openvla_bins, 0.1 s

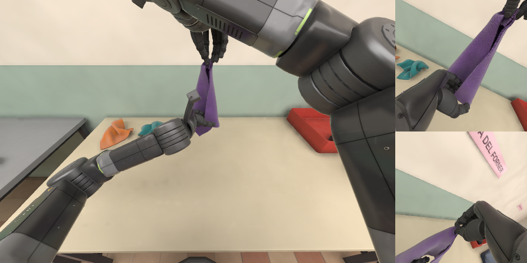R 31 -224 400, 20 50 84, 48 -80 37, 0, tips 13 39 125, 23 51 126, 2 50 126, -13 47 122, -28 49 109. L 42 -43 501, 76 8 64, 51 55 -67, 38, tips 15 -20 125, 21 -73 125, 4 -73 126, -12 -74 122, -27 -76 109. Base. Head 0 34. Camera 539, 0 -77 -64

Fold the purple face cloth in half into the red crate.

128 128 128 128 128 128 0 128 128 128 128 128 128 128 128 128 128 128 128 128 128 128 128 128 128 128 128 128 72 128 128 128 128 128 128 128 128 128 128 128 128 128 128 128 128 128 128 128 128
